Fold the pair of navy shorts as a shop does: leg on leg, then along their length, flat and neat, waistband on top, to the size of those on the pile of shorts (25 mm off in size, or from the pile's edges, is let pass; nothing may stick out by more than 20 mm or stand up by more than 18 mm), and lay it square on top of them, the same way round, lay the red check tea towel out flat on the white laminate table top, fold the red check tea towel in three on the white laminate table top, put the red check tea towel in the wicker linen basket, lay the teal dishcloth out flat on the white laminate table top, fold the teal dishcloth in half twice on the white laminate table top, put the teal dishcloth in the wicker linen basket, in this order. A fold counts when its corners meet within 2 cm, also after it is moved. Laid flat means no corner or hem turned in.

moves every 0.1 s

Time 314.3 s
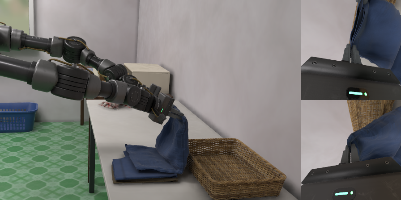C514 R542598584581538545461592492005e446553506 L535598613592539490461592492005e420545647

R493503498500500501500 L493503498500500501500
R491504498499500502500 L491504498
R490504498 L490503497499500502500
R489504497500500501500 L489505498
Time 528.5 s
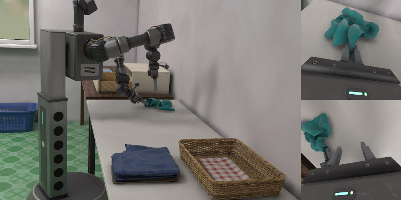C514 R521619807514599503501503400059e527526752 L511660856585550518521500402011e448567884

hold
L500499500500500500497
hold
L500500500500500500497
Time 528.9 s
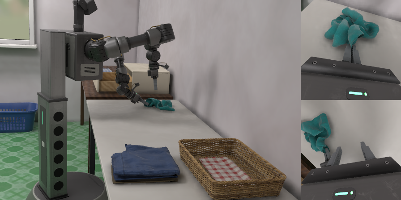C514 R521619807514599503501503400059e527526752 L511660856585550518521500402004e448567884

hold
hold
hold
hold
L500500500500500500504
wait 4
L498492499499500502500e493499513
L497484499499500503500
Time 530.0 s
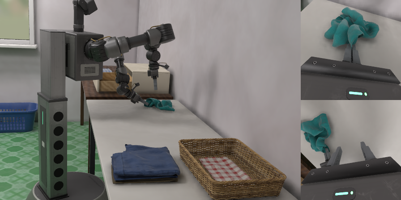C514 R521619807514599503501503400059e527526752 L511660856584550518521500402002e447567886

L496478499499500504500
L495475498499500505500
L495473498498500506500
L496473499499500507500
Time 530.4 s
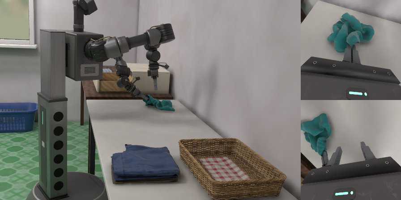C514 R521619807514599503501503400059e527526752 L509650855581556518521500402002e442563895

L497473499501502508500
L497474499503505508500
L498475499505508509500
L498475499506510510500
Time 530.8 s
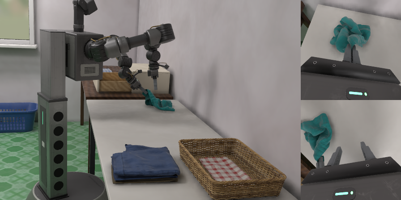C514 R521619807514599503501503400059e527526752 L507637854574566514514506401002e440555898

L497475499507511511500
L497475499507511511500
L497476499507511512500
L498477499507512512500e499466493
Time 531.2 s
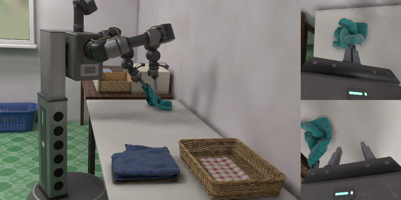C514 R521619807514599503501503400059e527526752 L506628854566574511498516401002e440541897

L498478499507512512500
L497477499507512512500
L497476500508512512500
L497476501508513512500
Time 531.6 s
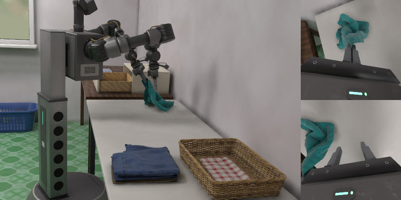C514 R521619807514599503501503400059e527526752 L505617854552585509475525407002e439528893

L497476500507513511500
L497475499506514511500
L498474499505515510500
L498475499503516509500
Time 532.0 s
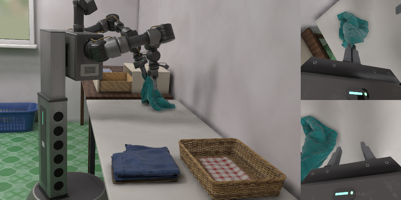C514 R521619807514599503501503400059e527526752 L504607854540591508452528417002e438518889

L498476499503515508500
L498476500503515507500
L498477500503515507500
L498478499503514507500
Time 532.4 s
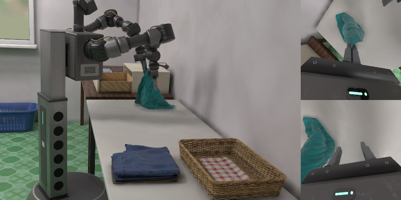C514 R521619807514599503501503400059e527526752 L503596854531595504431525432002e435511887

L499479499502513507500e497482486
L499480499502513507500e497483486
L498481500502512506500
L498483500503511506500
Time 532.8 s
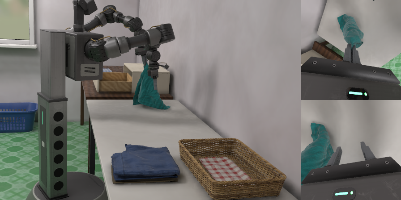C514 R521619807514599503501503400059e527526752 L502588853522598502418520447002e434504881

L499485500502510505500
L499486500502509505500
L499487501502508504500
L499490500501506503500
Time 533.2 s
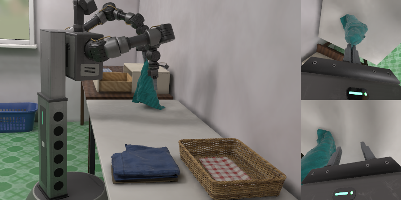C514 R521619807514599503501503400059e527526752 L502582853515599503410515459002e434500876

L499494500
L499498500500501501500
hold
hold
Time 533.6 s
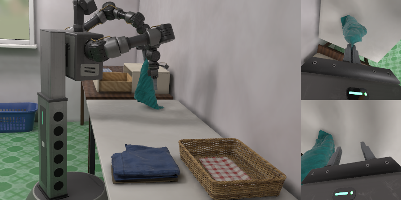C514 R521619807514599503501503400059e527526752 L501580853513599503409513462002e434499874

hold
hold
hold
hold
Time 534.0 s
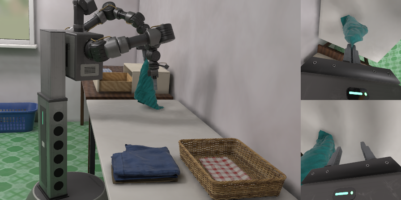C514 R521619807514599503501503400059e527526752 L501580853513599503409513462002e434499874

hold
hold
hold
hold
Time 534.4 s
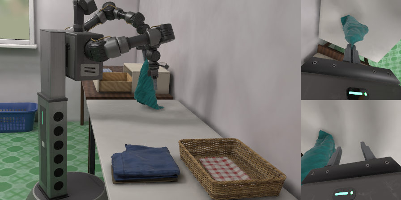C514 R521619807514599503501503400059e527526752 L501580853513599503409513462002e434499874

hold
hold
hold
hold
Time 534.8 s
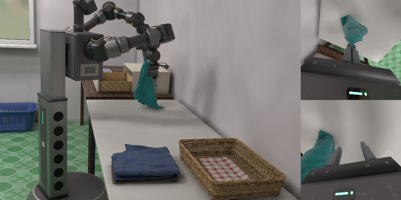C514 R521619807514599503501503400059e527526752 L501580853513599503409513462002e434499874

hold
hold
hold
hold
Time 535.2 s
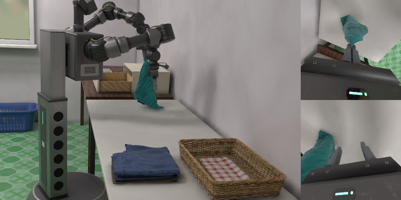C514 R521619807514599503501503400059e527526752 L501580853513599503409513462002e434499874

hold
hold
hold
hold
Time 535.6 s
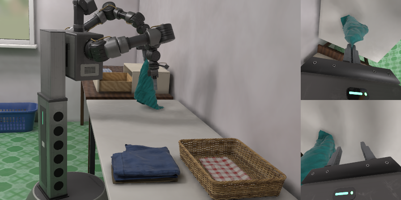C514 R521619807514599503501503400059e527526752 L501580853513599503409513462002e434499874

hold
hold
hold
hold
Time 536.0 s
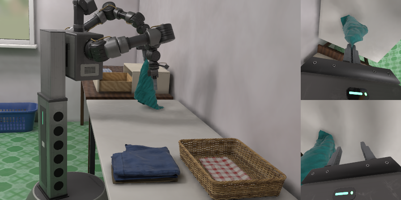C514 R521619807514599503501503400059e527526752 L501580853513599503409513462002e434499874

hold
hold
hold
R500498500 L500498500
R500492500e500492500 L500492500e500492500
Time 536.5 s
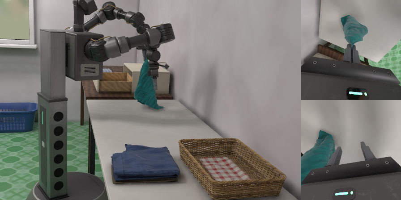C514 R521618807514599503501503400059e527526752 L502580853513599503409513462002e434499874

R500484500e500484500 L500484500e500483500
R499477500e500478500 L499477500e499477500
R499473500e499475499 L499473499e498476499
R499474500e499476499 L499473500e499477499
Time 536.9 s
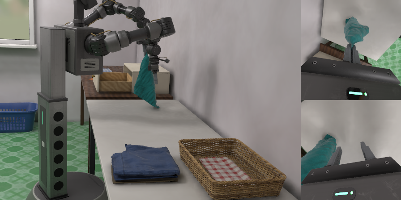C514 R521610807514599503501503400059e527517751 L501571853513599503409513462002e433491874

R500478500e500478500 L500477500e500478500
R500479500e500479500 L500479500e500478500
R500479500e500479500 L500479500e500479500
R500480500e500480500 L500480500e500480500
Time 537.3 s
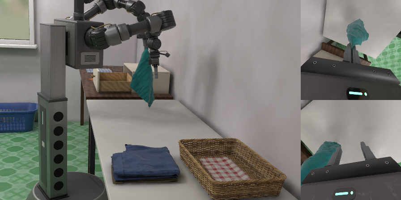C514 R521600807514599503501503400059e527508751 L501561853513599503409513462002e433481874

R500483500e501482501 L500483500e501481501
R500489500e501487501 L500489500e502486502
hold
R500500500
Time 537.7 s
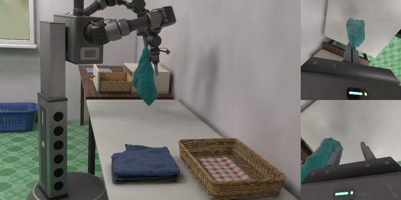C514 R521595807514599503501503400059e527502752 L501557853513599503409513462002e434476874

hold
hold
hold
hold
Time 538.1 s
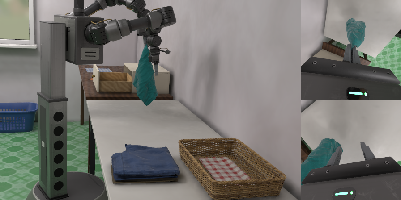C514 R521595807514599503501503400059e527502752 L502557853513599503409513462002e434476874

hold
hold
hold
hold
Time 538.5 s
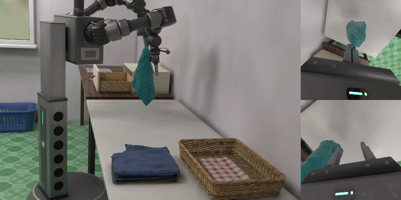C514 R521595807514599503501503400059e527502752 L502557853513599503409513462002e434476874

hold
hold
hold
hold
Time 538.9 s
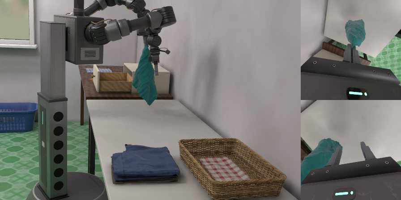C514 R521595807514599503501503400059e527502752 L502557853513599503409513462002e434476874

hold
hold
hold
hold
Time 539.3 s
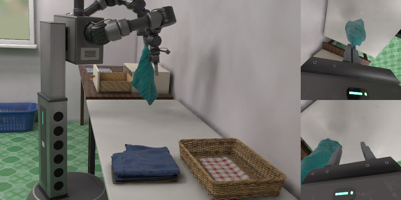C514 R521595807514599503501503400059e527502752 L502557853513599503409513462002e434476874

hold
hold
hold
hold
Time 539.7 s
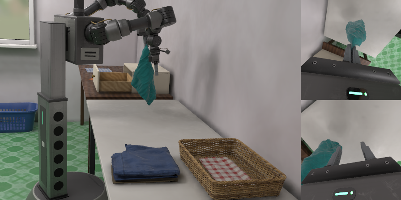C514 R521595807514599503501503400059e527502752 L502557853513599503409513462002e434476874

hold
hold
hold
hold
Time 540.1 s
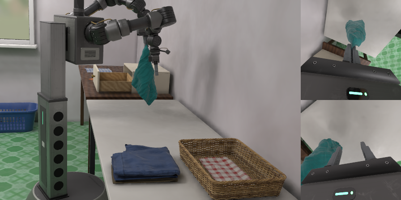C514 R521595807514599503501503400059e527502752 L502557853513599503409513462002e434476874

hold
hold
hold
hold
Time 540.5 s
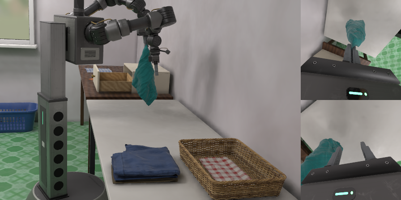C514 R521595807514599503501503400059e527502752 L502557853513599503409513462002e434476874

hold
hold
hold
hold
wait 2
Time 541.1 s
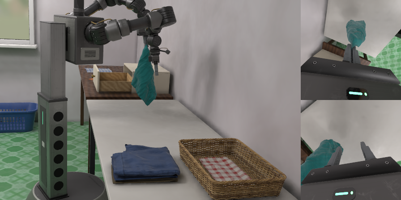C514 R521595807514599503501503400059e527502752 L502557853513599503409513462002e434476874

R500501499501498499500 L500499500500497500500
R500502498502497499495 L501499500500493499500
R501502497502496498500 L501500499499491499500
R501502497502496498500 L501500499499490500500
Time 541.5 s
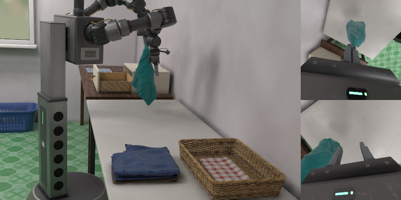C514 R521596806515599506505505400054e528503750 L502557853514599503412514454002e434476874

R501503497502495498496 L502499500499489500500
R501503497503495498500 L502499500499489499500
R501503497503495497495 L502500500499488499500
R501503497503495497500 L502500500499487500500
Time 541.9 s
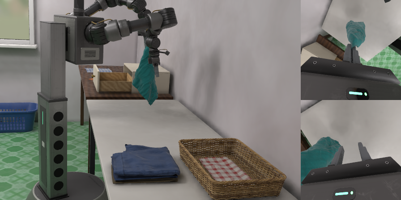C514 R521597805519598511513509401045e529504746 L503556853514599504423513438002e435477874

R501504497503494497495 L502500499498486500500
R501504497503494497500 L503499500498486499500
R501504497503493497495 L503499500499485499500
R501503497503493497500 L502499500499485500500
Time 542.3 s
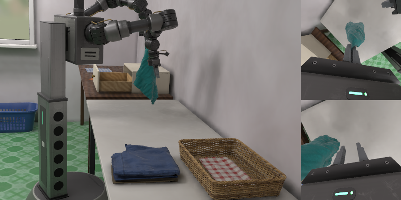C514 R522599804522596517523512404035e530506742 L504556853513599505438512423002e437479873

R501504497504493497494 L502500499498484500500
R501504497504493496500 L503500499498484499500e502500496
R501504497504493496494 L503500500499483499500
R500504497504493496500 L503499500499483499500
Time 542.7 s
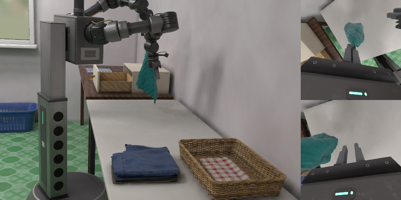C514 R523601802525594525534516407023e531509737 L505556853513599506459511410002e438479871

R500505498504492497494 L503499499498483499500e503501495
R501505499504492497500 L503499500498482500500
R500504499504492496495 L503499500498482500500e502500494
R500505499504492496500 L503500499498482499500e502498493
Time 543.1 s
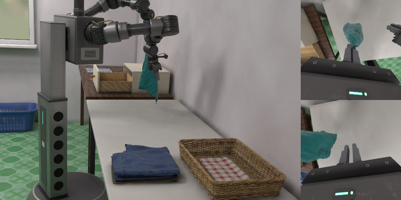C514 R523603802526590533546519413012e531514731 L507556853512599506484508402002e439480869

R500505500504492496497 L503500500498482499500
R499504500504492496500 L503499500498482499500
R499504500504492496500 L503500499498482499500e503499493
R500505501504492496500 L504500500499481499500
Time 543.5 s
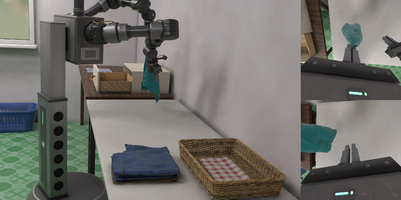C514 R523605802527587542557520420007e532519724 L508556853511599506511505401002e440480867

R499505501504493495500 L503499499499481499500
R499504500504493494507 L503500499498481499500
R499504501504493494500 L503500500498482499500e503502495
R498505501504493494513 L504500500498482499500e501499494
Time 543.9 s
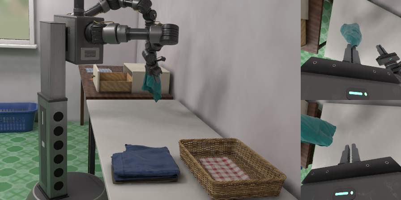C514 R523607802529583548565520427008e531525718 L510556852511599507535503406002e442481865

R498504502503492494500 L504499500498482499500e501500495
R498504501503492494506 L503499499498482499500e502503497
R498504501504493494500 L503500500498482499500
R497504501504493495505 L503500500498482498500e502500496
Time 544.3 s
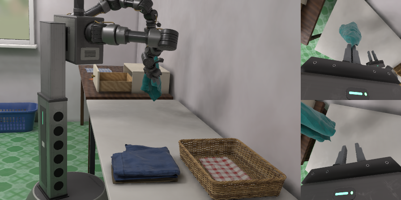C514 R522609803531577555575516435026e530532712 L511556852510599507559499419002e443482863

R497504502503493495500 L504500499498482498500
R497504502503493495506 L503500499498483499500
R497504501503493495500 L503500500498483499500e503502495
R497504501504493495505 L503500501499484499500
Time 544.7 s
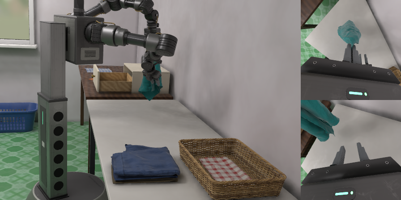C514 R521610803530573561582513444037e528538705 L513556852511599507577496437002e444483861

R496504502504494495500 L503499500499484499500
R496504502503494495504 L503500499498485499500
R497503502503494495500 L503500500498485498500e502501498
R497503502503494495504 L503500501498485499500
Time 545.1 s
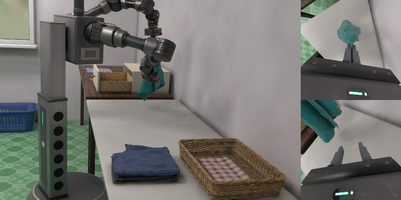C514 R519612804530567568588508453050e526544700 L514556852511599507591493459002e445484859

R496503502503495495500 L503499500499486499500
R497503501503495496504 L503500499499487499500
R497503501502495496500 L502500499499488499500e500499497
R497502502502495496503 L502500500499489499500
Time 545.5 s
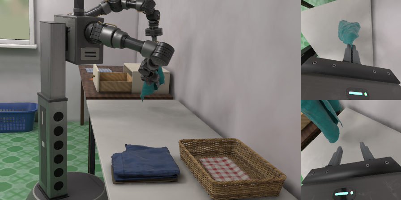C514 R518614805529563572592504460057e523549697 L516556852511599507597491477002e446485858

R497502502502496496500 L502499501499489499500
R497502502502496497503 L502499500498489499500
R497502502502496497500 L501500500499490499500e500499498
R498502501502497497500 L501500500499492500500
